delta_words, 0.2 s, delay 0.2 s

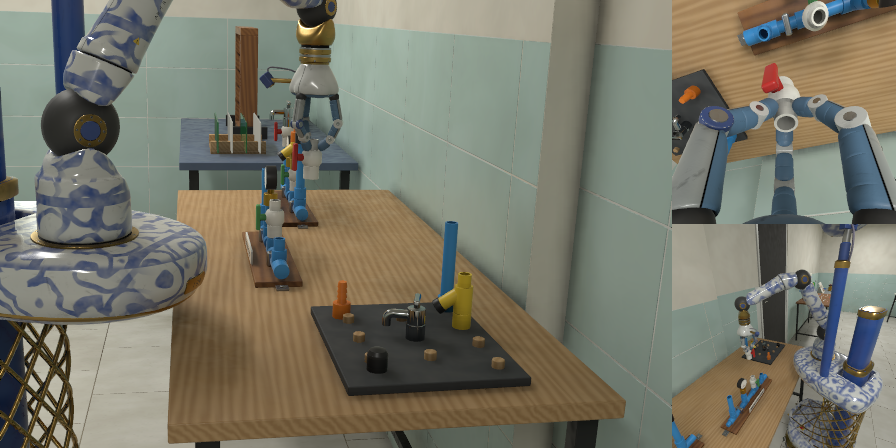R -37 236 1553, 0 100 -1, 60 1 80, 17, tips 0 -15 146, 15 9 146, -15 9 146. Base. Camera 1259, 1 25 97, 100 -3 0

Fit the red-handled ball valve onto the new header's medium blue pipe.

R left 41 up 15 away 91 cw 2 close 15t500510495i485493492m514492492
